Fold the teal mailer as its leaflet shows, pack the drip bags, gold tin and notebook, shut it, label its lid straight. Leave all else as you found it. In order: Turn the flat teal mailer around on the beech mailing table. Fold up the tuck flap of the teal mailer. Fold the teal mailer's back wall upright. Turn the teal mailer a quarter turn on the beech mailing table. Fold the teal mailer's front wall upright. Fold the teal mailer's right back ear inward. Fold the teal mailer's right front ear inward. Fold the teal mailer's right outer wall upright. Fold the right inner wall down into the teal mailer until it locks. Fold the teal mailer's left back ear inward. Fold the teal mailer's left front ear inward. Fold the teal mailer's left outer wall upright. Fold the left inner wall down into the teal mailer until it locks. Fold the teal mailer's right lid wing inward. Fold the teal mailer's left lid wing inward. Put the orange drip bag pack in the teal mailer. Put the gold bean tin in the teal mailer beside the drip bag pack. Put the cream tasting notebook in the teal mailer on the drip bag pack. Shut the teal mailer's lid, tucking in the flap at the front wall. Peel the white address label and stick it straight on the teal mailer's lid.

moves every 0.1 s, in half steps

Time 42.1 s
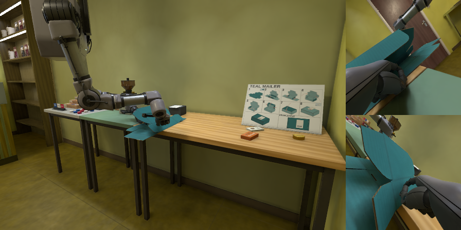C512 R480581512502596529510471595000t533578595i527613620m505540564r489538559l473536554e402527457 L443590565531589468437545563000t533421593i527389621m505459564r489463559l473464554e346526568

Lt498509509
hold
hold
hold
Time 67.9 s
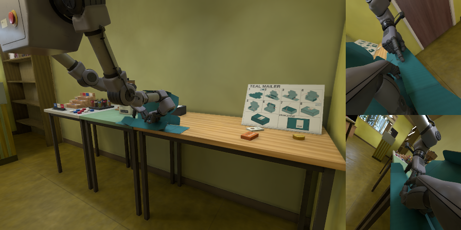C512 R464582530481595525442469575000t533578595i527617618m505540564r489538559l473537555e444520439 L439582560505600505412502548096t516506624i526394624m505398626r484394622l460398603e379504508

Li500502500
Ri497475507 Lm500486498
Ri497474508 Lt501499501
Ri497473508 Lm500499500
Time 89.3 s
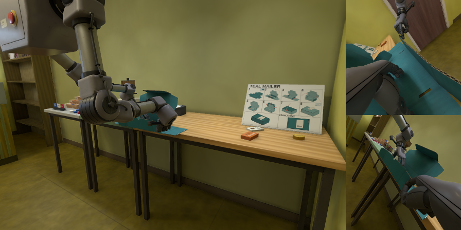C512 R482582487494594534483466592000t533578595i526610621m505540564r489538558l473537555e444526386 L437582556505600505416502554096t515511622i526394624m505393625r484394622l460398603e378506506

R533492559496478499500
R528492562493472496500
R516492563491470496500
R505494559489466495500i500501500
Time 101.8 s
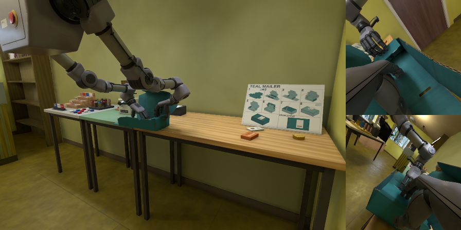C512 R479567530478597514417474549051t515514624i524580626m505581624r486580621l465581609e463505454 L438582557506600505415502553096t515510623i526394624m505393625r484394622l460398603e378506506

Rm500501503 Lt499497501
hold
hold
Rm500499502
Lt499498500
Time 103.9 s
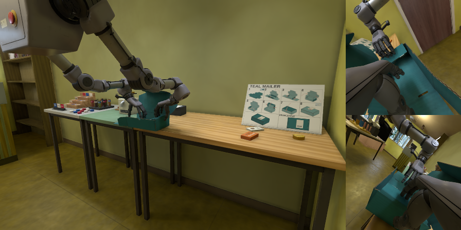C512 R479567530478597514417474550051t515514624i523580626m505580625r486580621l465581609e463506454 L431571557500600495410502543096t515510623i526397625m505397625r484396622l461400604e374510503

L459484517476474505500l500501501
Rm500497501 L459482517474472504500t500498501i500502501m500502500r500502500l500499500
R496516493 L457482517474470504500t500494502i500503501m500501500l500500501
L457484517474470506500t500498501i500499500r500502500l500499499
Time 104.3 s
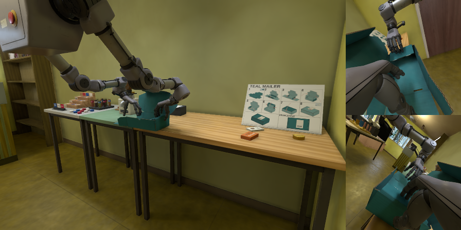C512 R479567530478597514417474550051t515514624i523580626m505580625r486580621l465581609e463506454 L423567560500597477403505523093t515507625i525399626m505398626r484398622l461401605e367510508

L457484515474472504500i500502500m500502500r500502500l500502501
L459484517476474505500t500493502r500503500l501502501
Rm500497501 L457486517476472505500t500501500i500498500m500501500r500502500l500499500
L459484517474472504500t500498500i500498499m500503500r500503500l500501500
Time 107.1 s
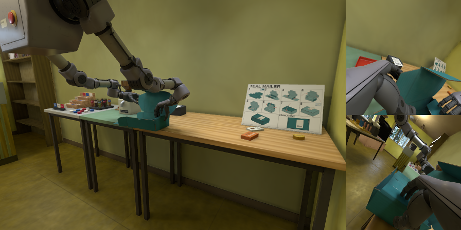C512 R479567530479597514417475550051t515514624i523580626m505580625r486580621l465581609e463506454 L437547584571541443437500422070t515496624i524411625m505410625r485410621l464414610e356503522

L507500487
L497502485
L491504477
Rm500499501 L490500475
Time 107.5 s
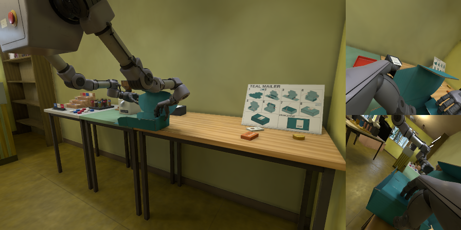C512 R478567530479597513417475550051t515514624i523580626m505580625r486580621l465581609e463506454 L436547581571541443437501422070t515496624i524411625m505410625r485410621l464414610e355507518

L488500472
L488500474
L487500476
L487500476
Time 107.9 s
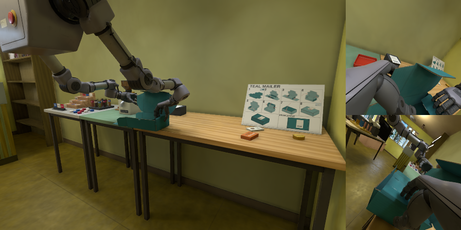C512 R478569529479597513417475550051t515514624i523580626m505579626r486580621l465581609e463506454 L434546576571541443437500422071t515496624i524410625m505410625r485410621l464414610e351513512

L487498478
L488496481
L490496481
L492498484
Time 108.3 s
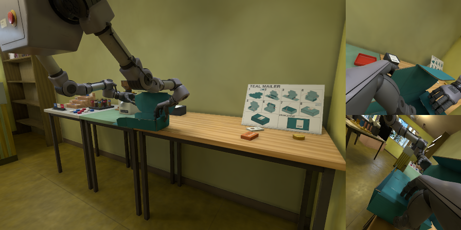C512 R478569529479597512417476550051t515514624i523580626m505579626r486580621l465581609e463506454 L432546572571541443437500422071t515496624i524410625m505410625r485410621l464414610e348516508

L493498488
L496500493
hold
Rm500500499
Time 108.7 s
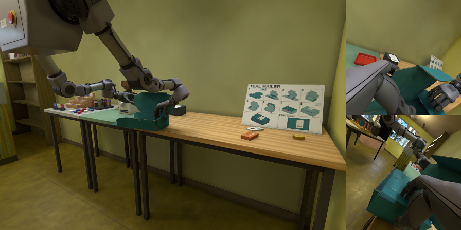C512 R478569529479597512417476550051t515514624i523580626m505579626r486580621l465581609e463506454 L431546570571541443437500422071t515496624i524410625m505410625r485410621l464414610e346517506

L500500500
hold
hold
R498506500500498498500m500501500
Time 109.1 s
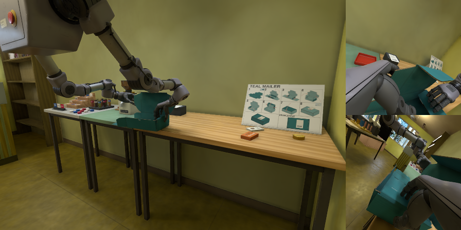C512 R478569529479597512417476550051t515514624i523580626m505580625r486580621l465581609e463506454 L431546570571541443437500422071t515496624i524411625m505410625r485410621l464414610e346517506

R498510501499496496500t500501500i500499500m500500501r500498500l500499500
R497516505495494495500m500499500r500499500
R497520505494494492500m500500501r500499500l500499500
R497520503495494488500t500504500i500498500m500499500r500496500l501496500
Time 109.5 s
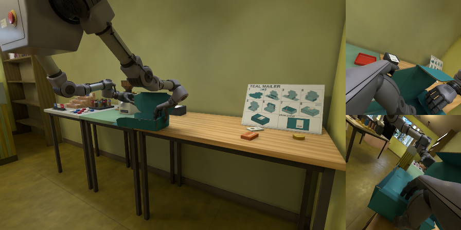C512 R478572530483598509414481547050t515514624i523579626m505580626r486579621l465580609e463503458 L431545570571541443437501422071t515496624i524411625m505410625r485410621l464414610e346517506

R498520501495496488500t501507500i500496500m500499500r500495500l501495500
R497514503496498491500m500498499
R500510502497498493500t500499500i500499500m500498500r500502500l500502500
R500506500t500496500i500501500
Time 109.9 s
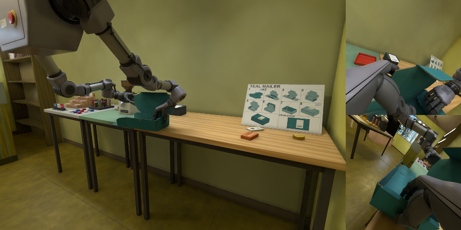C512 R477575531489599506412487546044t515519624i523577626m505578625r487576621l466577609e461501460 L431546570571541443437500422070t515496624i524411625m505410625r485410621l464414610e346517506

hold
Rt500498500
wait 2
L501500506
L501500515i500499500
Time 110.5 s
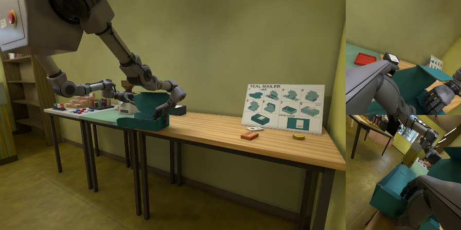C512 R477575531489599506412488546047t515516624i523578626m505578625r486578621l465578609e461501460 L431546571571541443437500422070t515496624i524411625m505410625r485410621l464414610e346517506

L496500526
Ri500500499 L488500534t500502500i500498500m500499500r500499500l499495498
L472498539t500503500i500498500m500498500r500498500l499494498
L459500533t500502500i500499500l499495498
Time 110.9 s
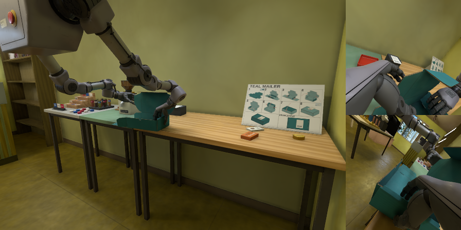C512 R478575531489599506412488546047t515516624i523578625m505578625r486578621l465578609e461501460 L428545577571541443437501422073t515497624i525409625m505409625r485409621l463413610e346513512

L452502519501500502500t500504500i500497500m500496500r500496500l499494498
Ri500500501 L454502503503502505500t500502500i500498500m500498500r500498500l499496499
L460506478506504510500t500505500i500495500m500495500r500496500l499494498
Rm500499499 L465508457511504513500t500501500i500498500m500499500r500499500l499498499
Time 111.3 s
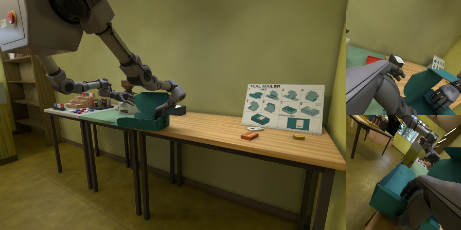C512 R478575531489599506412487546047t515516624i523578625m505578625r486578621l465578609e461501460 L419546578569545443436500423080t515501624i525406626m505406625r485406621l462407608e340514513

L472508438513506513500t500504500i500496500m500496500r500496500l499496498
L476508428513508515500t500501500i500498500m500498500r500498500l500498499
L479510425515508516500t500505500i500495500m500495500r500495500l499494497
Rm500500501 L481512426515508516500t500501500i500499500m500498500r500498500l499496498
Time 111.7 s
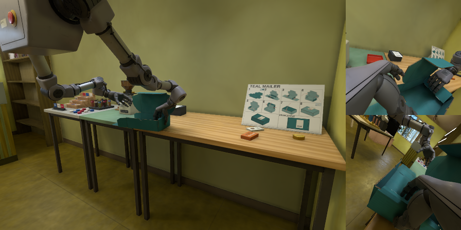C512 R478575530489599506412488546050t515512624i523578626m505577624r486578621l465578609e461501460 L413548565561558446433501426088t515504624i525400625m505402625r485402622l462406607e331521499

Ri500499500m500501501r500499500l500499500 L488514427514510518500t500504500i500497500m500496500r500495500l499494497
Rt500509499i500496499m500500501r500495500l501496500 L500516432516514518500i500501501m500498500r500498500l499496498
Rt501515498i499493499m500497499r501494500l501495500 L519518439520516519500t500505499i500497499m500495500r500495500l499494497
Rt501519498i499492499m500496499 L533520446524518522500t500501499i500501500m500498500r500498500l499496498
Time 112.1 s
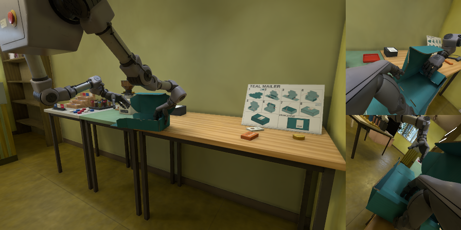C512 R478575530489599506412488546048t515513624i523576625m505578625r487575622l466575609e461501460 L412552551549572450428501431096t515508624i526396625m505398625r484398622l462404606e333525487

Rt501516498i500495499r500498500 L542518452525520523500t501503499i500498499m500496500r500496500l499494497
Rt501510499i500496500m500497500l501497500 L548522456525520523500t500501500i500497499m500499500r500499500l499496498
Rt501504500i500498500l501496500 L547528460524520520500t500503499i501493497m500497500r500498500l499496498
Rt500501500l501496500 L544536463523518518500i500495499r500499500
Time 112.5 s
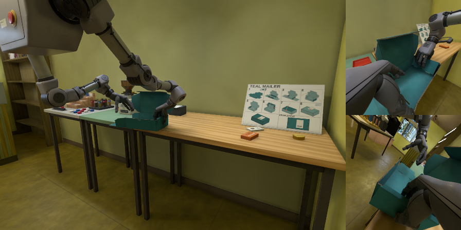C512 R477575531489599506412488546036t516523624i523573625m505574625r487574622l467571609e461501460 L420557542530586460419501441096t515511623i526397625m505395625r484395622l461399604e351527476

Rt499500500l501497500 L531552474517512514500i500497499
L518570486512508511500
Rt499500500i500499500 L512574495
Rl500499500 L513568497
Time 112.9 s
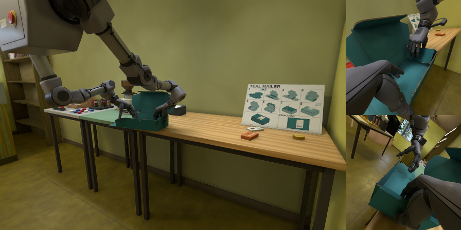C512 R477575530489599506412488546037t515520624i523572625m505574625r487573622l467569609e461501460 L424570539521592466415500447096t515512623i526394624m505394625r484394622l460398603e359526471

L513550497
L509534496t500499501i500501500m500501500
Rt500501500 L507518497
L505512497t500497501i500502501m500502500r500502500l500501501
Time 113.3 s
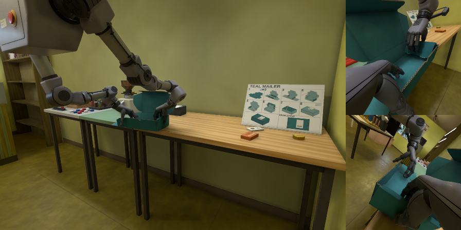C512 R478575531489599506412488546038t515520624i523572625m505573625r487573622l468568609e461501460 L426578538521592466415500447096t515512623i526395625m505394625r484394622l460398603e359525471

L504514499
Rt500501500m500500501 L502518499i500503501m500502500
Rt500501500 L500520498498500500500t500496501m500502500r500502500l500501501
L499524496r500502500l500499500
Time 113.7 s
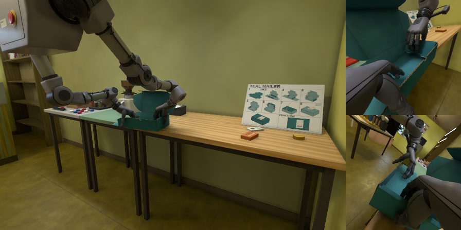C512 R478575531489599506412488546040t515518624i523572625m505574625r487573622l468568609e461501460 L427580538522592467415501447096t515510623i526398625m505396625r484397621l461399604e359525472

L497524495r500503500l500502501
L496524493t500486503i500507501m500504500r501505501l501504502
L497524493t500469504i499516503m500508501l501505502
L499522496t501455501i498523503m500512501
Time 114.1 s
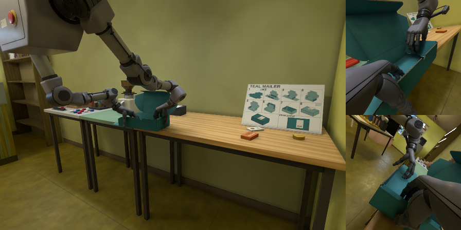C512 R478575531489599506412488546040t515518624i523572625m505573626r487573622l468568609e461501460 L428580539524592469415504447079t515497626i525405627m505401625r484400620l461403606e359525471

L499522496t501463498i499518502
Lt502468490i498528495m500523498r501505501l500502501
L498520491t502479487i498524492m500527496r501509501l501504502
L498520491t501483491i498523493m500530497r501514502l502507503
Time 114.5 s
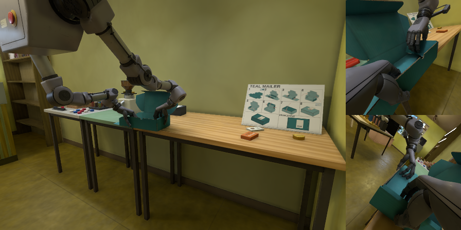C512 R478575531489599506412488546040t515517624i523572625m505573626r487573622l468568609e461501460 L428581540524592470416505447016t516462623i522437625m505424625r484396619l462406607e359525472

Lt500493497i499507499m500516499r502520503l502509502
Lt499498500i500500502m500506501r502524503l502510501
Lt499500500i500498501m500499501r502526503l502511500
Lt499500500i500497501r503529503l502510500
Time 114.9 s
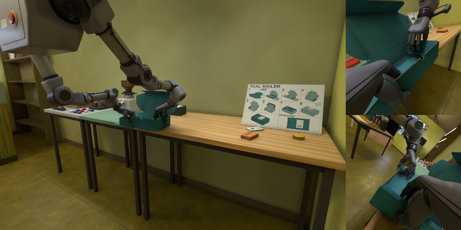C512 R478575531489599506412488546041t515517624i523572625m505573626r487573622l468568609e461501460 L429580540524592470416505446009t516465623i521443624m505439624r484399619l465419609e360525472

R499502498t500502500i500499500 Lt499500500i500497501m500498501r503531502l502510500
R500504498498502500500t500501500i500499500 Lt499500500i500497501r503532501l502510500
R504504499498504500500t500499500i500501500 Lr503532501l502511500
R508506502499506498500m500501500r500501500l500501500 Lt499498499m500499500r503533500l502511500
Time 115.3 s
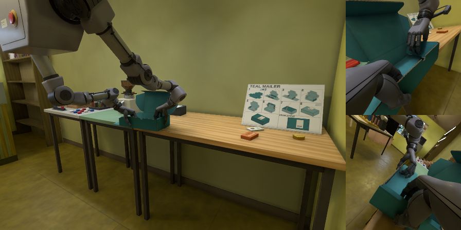C512 R478575531489599505413488547041t515518625i523573625m505574626r487573622l468568609e461501461 L430580541525592470416505447017t516471625i522439625m505437625r485411622l467431609e360525472

R510506502497506495500t500503500m500499500r500501500l499506500 Li500499500r503532499l502510500
R510508500497506495500i500499500r500501500
R508508500497504495500t500503500i500499500m500499500r500498500l500502500
R507510497497504495500t500502500r500496500 Lt499494499
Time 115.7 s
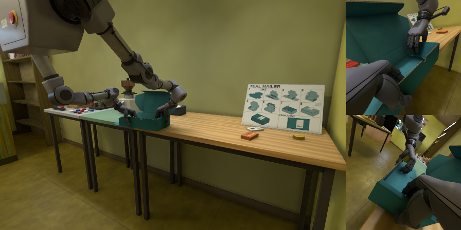C512 R481576532492600504414491550040t515520625i523575625m505575626r487574622l466573609e462499462 L430579541525592470415506447021t516474625i522438625m505437625r486420624l469441609e360525472

R505508497497502495500t501508499i500496500m500496499l501496500 Lr502522497
R505508495497502495500m500496499r500499500
R506506493497500495500i500496499m500496499r500499500
R506506493497500495500t500503499i500496499l500499500 Li500499500
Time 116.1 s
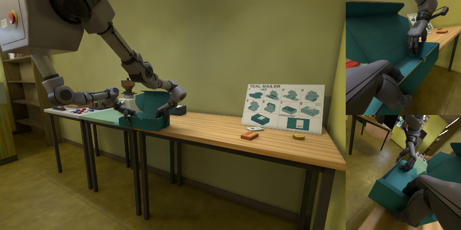C512 R481576533495600503414494551032t516527624i523574626m505575626r487574622l467569609e462498463 L430579541525592470415506447021t516474625i522438625m505437625r486420624l469441609e360525472

R506508491497502495500l500499500
R506508491497502495500
R509508490
hold
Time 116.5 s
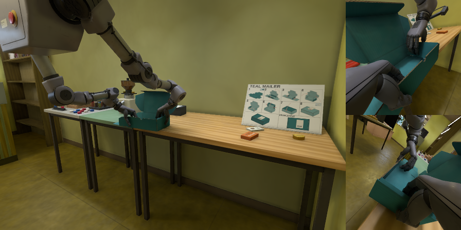C512 R482576532497600502414496551032t516528623i523575625m505575626r487574622l467569609e462498463 L430579541525592470415506447022t516474625i522437625m505437625r486420624l469441609e360525472

R509508490497502497500
R509510490
hold
Rr500498500
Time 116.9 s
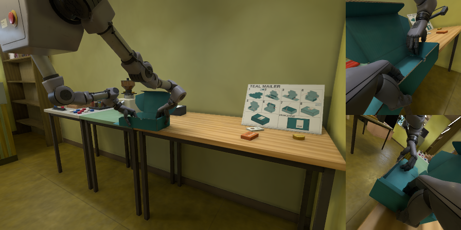C512 R482577532497600502414496550032t516529623i523575625m505576625r487575622l467569609e462498463 L430579541525592470415506447022t516473625i522437625m505437625r486420624l469441609e360525472

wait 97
R507510489
R506510491
hold
hold
R504510491
hold
hold
hold
hold
hold
hold
hold
hold
hold
hold
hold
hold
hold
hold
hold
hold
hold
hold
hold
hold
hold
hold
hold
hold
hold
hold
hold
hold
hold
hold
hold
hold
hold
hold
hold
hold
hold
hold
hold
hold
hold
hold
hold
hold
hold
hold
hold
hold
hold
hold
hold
R507512489
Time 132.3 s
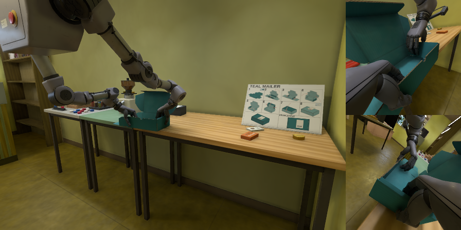C512 R482577533497600502414497551032t516529623i523575625m505575625r487574622l467569609e462498464 L430579541525592470415506447022t516473625i522437625m505437625r486421624l469441609e360525472

hold
R507514489
R509516488
R509516488
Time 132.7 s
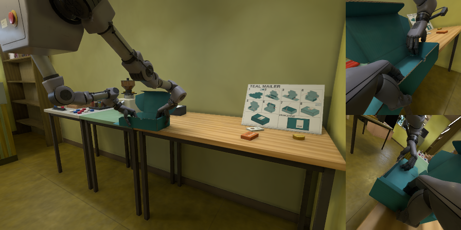C512 R482577533497600502414496550032t516529623i523575625m505575625r487575622l467569609e462497464 L430579541525592470415506447022t517473625i522437625m505437625r486421624l469441609e360525472

R510516486
R510518486
hold
hold
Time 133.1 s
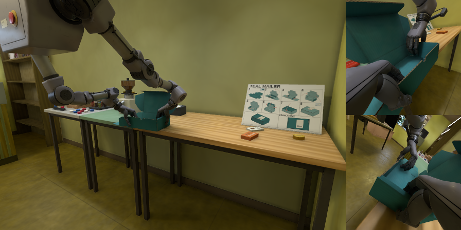C512 R482578533497600502414496550032t516529623i523575625m505576625r487575622l467569609e463495465 L430579541525592470415506447022t517473625i522437625m505437625r486421624l469441609e360525472

R508516483r500498500
hold
hold
hold
Rl500499500
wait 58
R503514486499502494500t500499501r500498500l499500500
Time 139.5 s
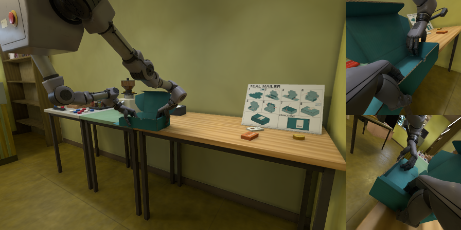C512 R482578533497600503414496550032t516529623i523575625m505576625r487575622l467570609e463496465 L430579541525592470415506447022t517473625i522437625m505437625r486421624l469441609e360525472

R496510489504500493500t499496501i500497500m500497500r500499500l500502500
R491504494511500488500t499491501i500500501m500499500r500501500l499506500
R486500497516500485500t499490501i500501500m500501500r500502500l499507500
R486500497522500485500i500501500
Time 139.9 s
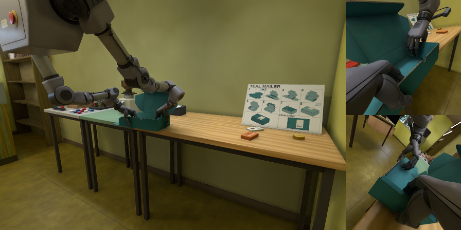C512 R481577533503599511413498549040t515521624i523576626m505576625r487576622l466575609e457506458 L430579541525592470415506447022t517474625i522437625m505437625r486421624l469441609e360525472

R490500498529500482500t500496500m500501500
R495500495531500481500
R495500495533500481500
R495502497533500481500
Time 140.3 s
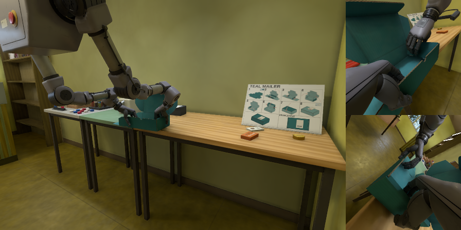C512 R481576534516593532413498549045t515517624i523578625m505577625r487577622l466577609e448516447 L430579541525592470415506447022t517474625i522437625m505437625r486422624l469441609e360525472

R497502497533500481500
R497502497531500483500i500498500
R497502495531500483500
R499504498533500481500
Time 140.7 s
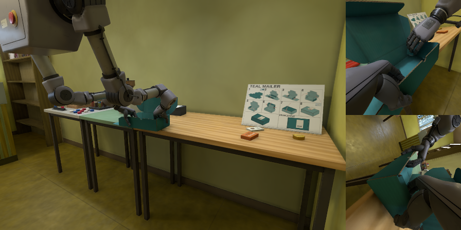C512 R481575535528580553413498548045t515517624i523577626m505577625r487577622l466577609e442521437 L430579541525592470415505447022t517474625i522437625m505437625r486422624l469441609e360525472

R499508498531500483500i500498500
R499510498526500484500
R499512496522500487500
R499516496514500493500i500498499
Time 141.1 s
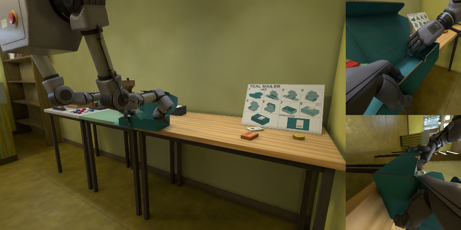C512 R482575536536565567412499548044t515517624i523577626m505577625r487577622l466577609e440524431 L430579541525592470415506447022t517474625i522437625m505437625r486422624l469441609e360525472

R497520495507500496500
R497518495
R495518495i500499500
R497520493
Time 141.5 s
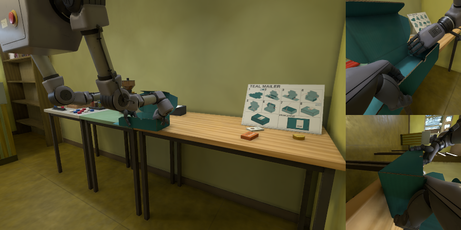C512 R482577537538562569412499548044t515517624i523575625m505577625r487577622l466577609e440524431 L430579541525592470415505447022t517474625i522437625m505437625r487422624l469441609e360525472

R497522493i500500501
R498524491
R498526491
R500526492
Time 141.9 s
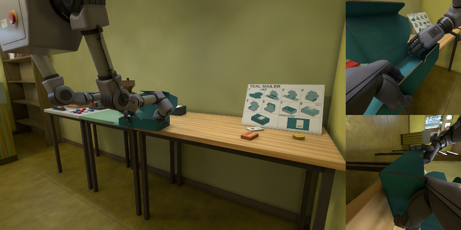C512 R482578536538564567413500549044t515517624i523576626m505577625r487577622l466577609e440524431 L430579541525592470415506447023t517474625i522437625m505437625r487422624l469441609e360525472

R500528492
R500528492
Rt501499500
R498528491
